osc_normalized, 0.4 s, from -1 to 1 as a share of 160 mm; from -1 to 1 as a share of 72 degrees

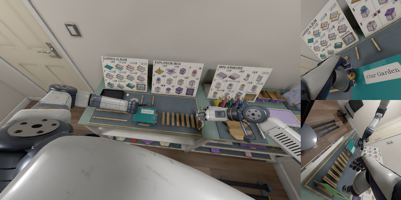R 468 -189 222, 35 7 -93, -25 97 -2, 60, tips 15 9 125, 21 84 125, 4 84 125, -12 85 122, -27 87 109. L 463 275 67, 0 1 -100, -87 -49 0, 19, tips 16 -30 124, 23 -63 125, 6 -64 124, -10 -40 60, -21 -39 55. Base. Head 21 55. Camera 117 26 769, 54 20 -82, 36 -93 0

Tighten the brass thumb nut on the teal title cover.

[0.000, 0.000, 0.000, 0.000, 0.000, 0.000, -0.24, 0.000, 0.000, 0.000, 0.000, 0.000, 0.000, 0.000, 0.000, 0.000, 0.000, 0.000, 0.000, 0.000, 0.000, 0.000, -0.007, -0.005, -0.003, -0.005, 0.003, -0.633, 0.93, 0.000, -0.010, -0.003, -0.001, 0.008, 0.000, 0.000, 0.000, 0.000, 0.001, -0.005, -0.017, -0.005, -0.008, -0.017, 0.000, 0.000, 0.000, 0.000, 0.000]
